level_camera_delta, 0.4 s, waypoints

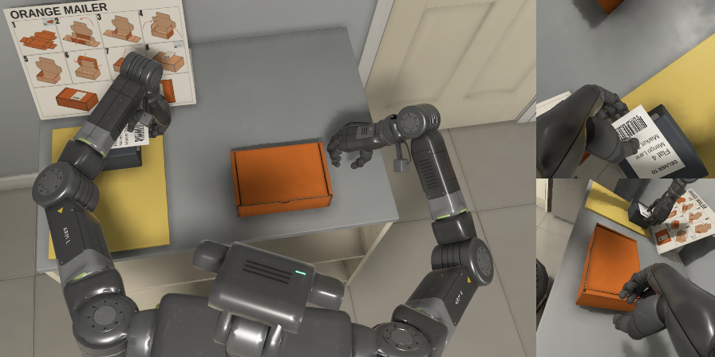R 213 1116 554, -7 99 -7, -97 -6 22, 24, tips 15 28 124, 21 67 125, 4 67 125, -12 68 122, -27 70 109. L -291 1155 657, -64 77 -10, -76 -64 -12, 31, tips 15 -23 124, 21 -69 125, 4 -70 125, -13 -70 121, -28 -72 110. Base. Camera 2048, 2 91 42, 100 -2 0

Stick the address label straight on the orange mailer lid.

R500500499500500500501t500499500i500500500m500500500r500500500l500500500 L501498500500500500492t500495500i500503500m500505500r500504500l500505500 B500500500
